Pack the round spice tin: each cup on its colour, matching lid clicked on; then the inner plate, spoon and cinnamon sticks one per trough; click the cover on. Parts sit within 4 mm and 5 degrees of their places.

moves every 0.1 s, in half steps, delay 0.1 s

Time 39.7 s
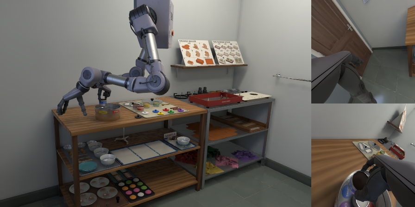C514 R400610731492600506555499584034t514514624i523580625m505545563r488543556l472540551e468550684 L397584558500600500599500485096t515512623i526395624m505394625r484394622l460398603e501542538

R499540502
R499534502
R496526502
R496526502
R499530502
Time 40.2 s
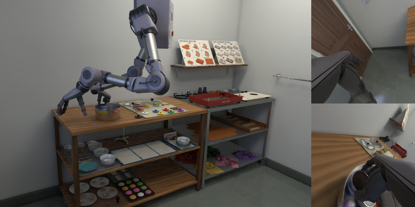C514 R399620732492600505555500584034t514514624i523580625m505545563r488543556l472540551e464548685 L397584558500600500599500485096t515512623i526395624m505394625r484394622l460398603e501542538

R502540501
R502546501t503511499i499488499
R500538500t501504500i500496500
R500524500t500499500i500501500
hold
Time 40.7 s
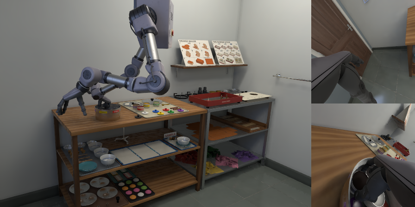C514 R400630732492600505554500584035t515513624i524580626m505545563r488543556l472540551e459546687 L397584558500600500599500485096t515512623i526395624m505394625r484394622l460398603e501542538

Rt500499500
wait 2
Rt500499500i500502500
Rt499498500i500503500
Rt500498500
R500494500i500501500m500499504r500499504l500499503
R500474500m500498507r500498506l500499504
